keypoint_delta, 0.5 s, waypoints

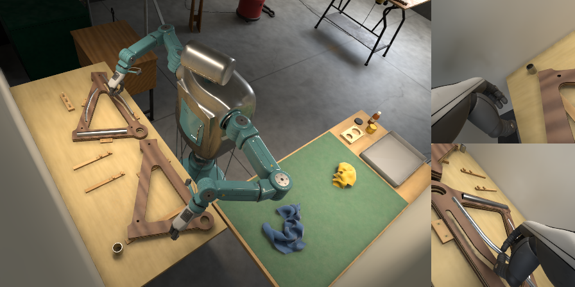R -352 1201 1179, 0 100 0, -64 0 -77, 0, tips 18 36 106, 19 55 108, 7 45 62. L 45 1105 408, 0 100 0, 62 0 79, 38, tips 16 -20 124, 21 -73 125, 4 -73 125. Base. Camera 1275, 13 79 60, 99 -16 0

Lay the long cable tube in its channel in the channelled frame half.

R500500500503499503498499496t501504499i501495497m500500500 L501500500496500496502500503t500500500i500500500m500500499 B500500495
